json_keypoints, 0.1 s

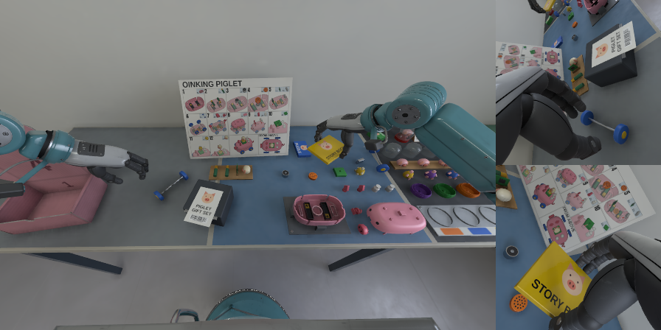R 553 -267 924, 8 -8 -99, 83 56 2, 75, tips 14 2 125, 21 92 125, 4 92 125. L 442 312 923, 15 7 -99, -34 94 1, 40, tips 16 -19 125, 21 -74 126, 4 -75 126. Base. Camera 175 -1 1284, 65 -1 -76, -2 -100 0
{"right": {"points": [542.5, -256.8, 1043.6, 513.3, -293.4, 923.4, 591.8, -240.2, 925.5], "thumb": [14.4, 2.2, 124.6], "index": [21.3, 91.6, 125.5], "middle": [4.3, 92.4, 125.2]}, "left": {"points": [424.1, 303.6, 1041.8, 431.7, 339.8, 923.8, 452.3, 283.5, 923.0], "thumb": [15.5, -19.4, 124.7], "index": [20.7, -73.9, 125.6], "middle": [4.2, -74.8, 125.7]}, "base": [0.0, 0.0, 0.000]}

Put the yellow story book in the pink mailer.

{"right": {"points": [505.1, -224.4, 1042.8, 486.7, -259.7, 922.8, 544.4, -204.3, 924.2], "thumb": [15.6, 21.7, 124.4], "index": [21.1, 79.9, 125.7], "middle": [4.3, 86.7, 125.1]}, "left": {"points": [424.2, 303.6, 1041.8, 431.8, 339.7, 923.8, 452.2, 283.7, 923.0], "index": [20.7, -74.4, 125.9], "middle": [4.2, -74.9, 125.6]}}
